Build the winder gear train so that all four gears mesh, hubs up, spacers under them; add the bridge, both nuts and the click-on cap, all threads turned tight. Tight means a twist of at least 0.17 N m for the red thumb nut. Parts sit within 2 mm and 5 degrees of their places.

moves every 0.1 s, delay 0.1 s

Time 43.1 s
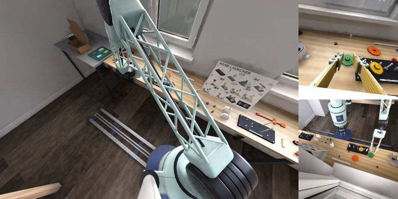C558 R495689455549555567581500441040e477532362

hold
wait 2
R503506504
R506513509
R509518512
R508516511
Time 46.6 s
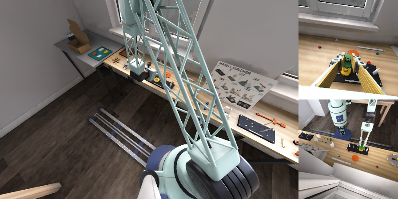C558 R528674430546555569582501443027e496510359

R512513488
R505512495
R501508500
hold
hold
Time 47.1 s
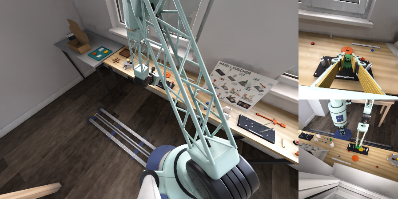C558 R533679426548555568581500442027e496514361

R500500499500499500500
hold
hold
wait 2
R500501500
R500503500
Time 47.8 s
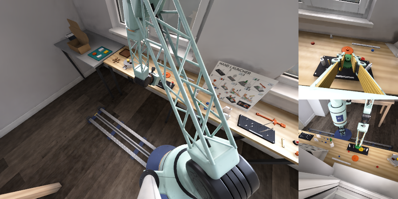C558 R533679425548555568582500443027e496514361

R500505500500499500500
R500506500
R500506500
R500505500
R500505500
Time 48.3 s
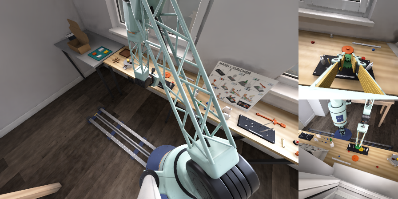C558 R533682425547555569582500443027e495517363

R500506500
R500506500
R500506500
R500506499
R500506500
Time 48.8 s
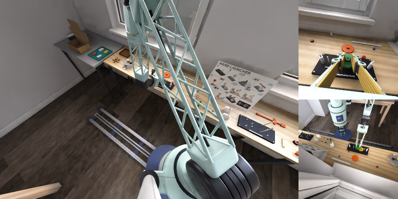C558 R533685426547555569582500443027e494520365

R500505500
R500505500
R500506500
R500506500
R500506500
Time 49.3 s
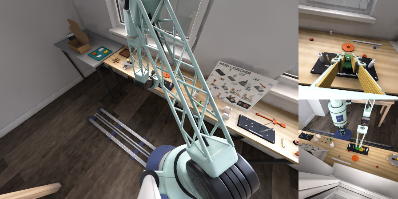C558 R533688426547555569582500443027e493523366

R500505499
R500506500
R500505500
R500504500
hold
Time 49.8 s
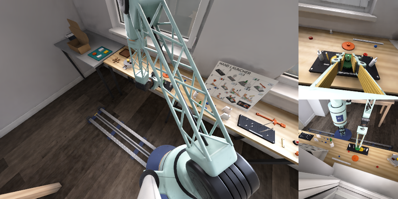C558 R533691425547555569582500443027e493526368

hold
R500501500500500500510
hold
hold
hold
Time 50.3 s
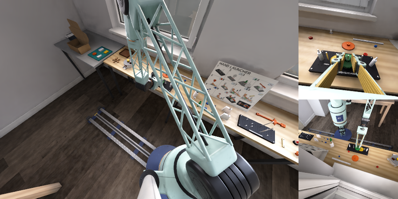C558 R533691425547555569582500443036e493527368

hold
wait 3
R500493500
R501486501
R505479508
R511478517499500500507
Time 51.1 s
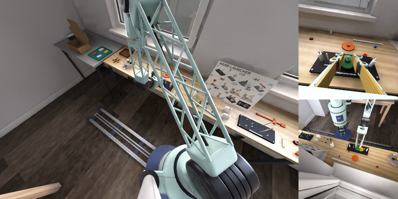C558 R533687426547555569582500443037e495522366

R519484528
R523493536499499501500
R524503539
R522506534
R516511525
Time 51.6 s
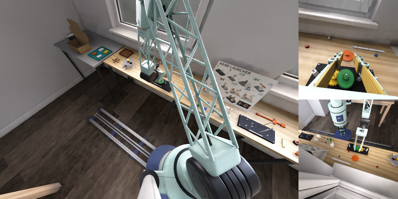C558 R544683442547557568582499443044e511519371

R511515517
R506513510
R503509505
R501504501
hold
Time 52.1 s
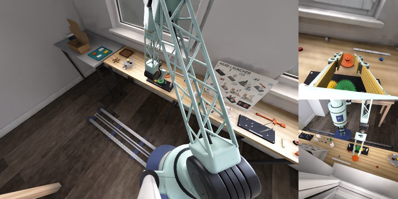C558 R548689449547556568583500444044e514524375

R500501500
hold
hold
R500499500
hold
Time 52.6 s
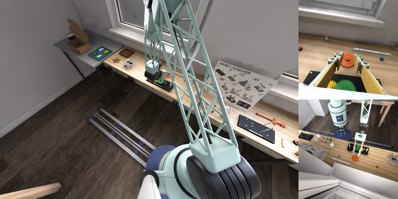C558 R548689449546556568583500444044e514524375

hold
R502504503
R504509506500499500500
R506514509
R507515509
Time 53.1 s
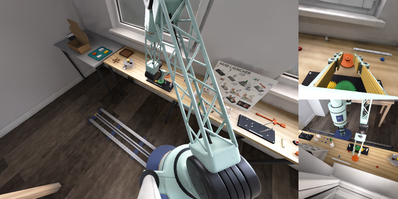C558 R549691451546556569583500444044e516528378

R506514508
R505511508
R503507506
R502505503
R501502501
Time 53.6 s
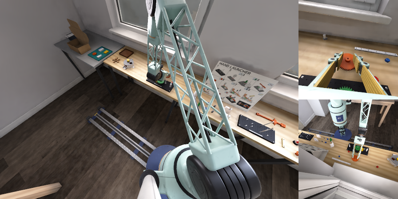C558 R552697455546556569583500444044e518533381

hold
hold
hold
R500500500500500500460
R500501500500500500460
R500501500500500500460
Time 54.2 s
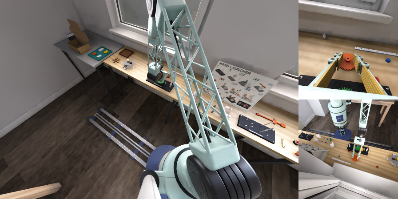C558 R552697455546556569583500445039e518533381

R500500500500500500467
hold
hold
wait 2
R500492500
R500482498
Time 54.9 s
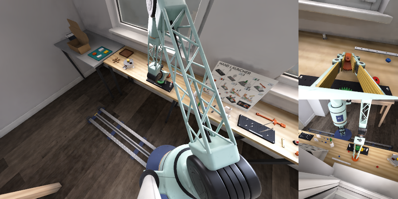C558 R552697455546556569583500445023e518532381

R498470489
R496463479
R493465466
R492472458
R491477454
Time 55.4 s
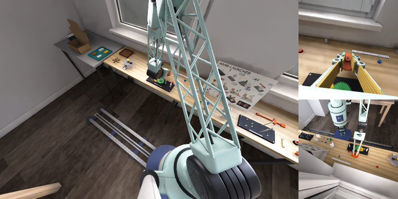C558 R550682444544557569584501446023e516515370

R491479452
R491481456
R493486461499501499500
R495498471
R496510480
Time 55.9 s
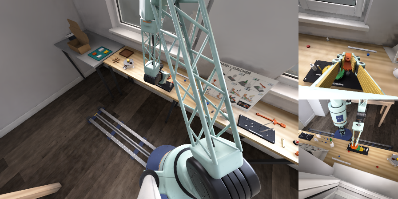C558 R546672422544556570584501446023e509506361

R497515490
R499512497
R500507500
hold
R500500499
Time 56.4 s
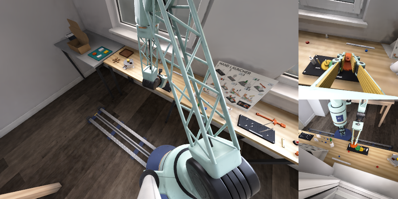C558 R545677418545556569584500445023e505511363

hold
hold
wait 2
R500501500
R500502501
R500503501500501500500
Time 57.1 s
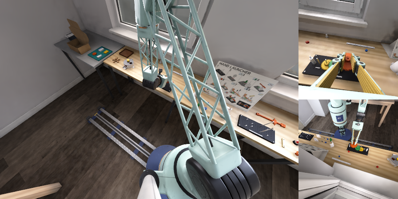C558 R545677418545557569584500445023e505511364

R500504500
R499505500
R500505500
R500505500
R500506500
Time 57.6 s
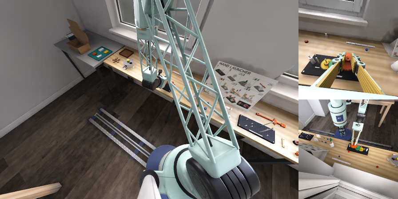C558 R545679418546557569583500444023e504514365

R500506500
R500506500
R500505499
R500505500
R500505500
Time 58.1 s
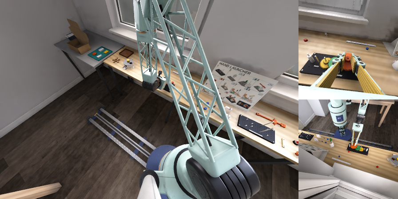C558 R545683418546556569583500445023e503517367

R500505500
R500505500
R500506500
R500506500
R500505500
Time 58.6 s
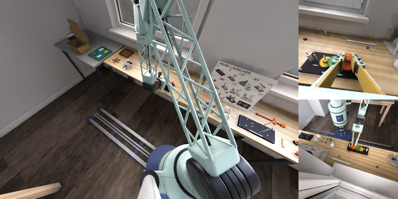C558 R545686418546557569583500444023e502520369

R500505500
R500505500
R500505500
R500504500
hold
